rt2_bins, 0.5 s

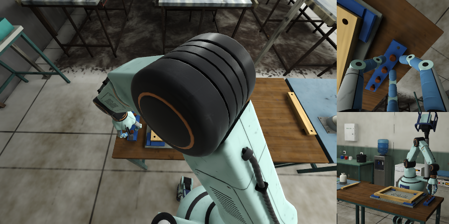R 225 458 68, 0 0 -100, -20 98 0, 34, tips 0 -25 147, 21 13 147, -22 12 147. Base. Camera 36 224 669, 47 11 -88, 22 -98 0

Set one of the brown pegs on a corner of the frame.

0 128 128 115 128 128 128 194 128 128 128 128 128 128 128 128 128 128 128 128
